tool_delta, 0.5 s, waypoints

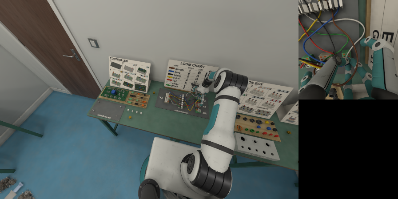R 474 846 606, 0 100 1, 97 0 23, 3, tips 0 -3 144, 59 -19 147, 7 9 148, -8 12 148, -110 -35 131. Base. Camera 1760, 0 83 55, 100 0 0

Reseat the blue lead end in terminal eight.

R499500499500500500504t500492502i500500500m504505500r496505500l499500499 B500500500
